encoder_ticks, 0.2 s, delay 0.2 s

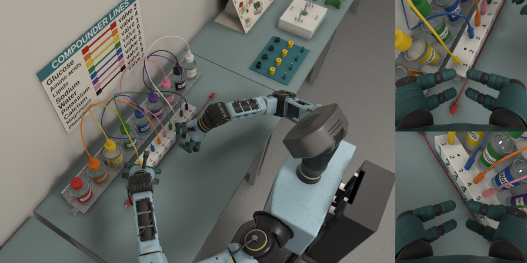R joints 45 35 -51 115 44 -73 88, 524 -44 73, 52 40 -76, 81 -52 28, 14, tips 19 -15 109, 19 15 109, -19 15 109, -19 -15 109. L joints 64 55 -64 106 77 -59 69, 563 144 100, 44 -46 -78, -87 -44 -23, 14, tips 19 15 109, 19 -15 109, -19 -15 109, -19 15 109. Torso joints 662. Base. Camera 73 569 1281, 29 -48 -83, -85 -53 1
2559,2451,1464,3362,2544,1215,3055,14,19,-15,109,19,15,109,-19,15,109,-19,-15,109,2779,2670,1322,3251,2920,1375,2831,14,19,15,109,19,-15,109,-19,-15,109,-19,15,109,662,0,0,2048

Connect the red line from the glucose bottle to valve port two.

2615,2572,1489,3315,2778,1098,2816,14,19,-15,109,19,14,109,-19,15,109,-19,-15,109,2852,2585,1274,3127,2958,1191,2693,14,19,15,109,19,-14,109,-19,-16,109,-19,16,109,661,0,0,2048
